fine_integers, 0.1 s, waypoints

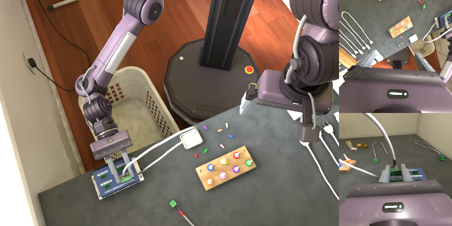R 682 -227 815, 80 57 -21, 59 -81 3, 30. L 541 88 1109, 0 0 -100, 0 -100 0, 110. Camera 791 -72 1652, -36 -8 -93, -20 98 0
68155,-22670,81488,-20808,-7068,-16983,3005,54122,8769,110886,-31394,-24,44,11000

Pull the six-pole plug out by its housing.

68436,-22992,82075,-20700,-6749,-16935,56,53976,8916,110951,-31407,3,18,11000
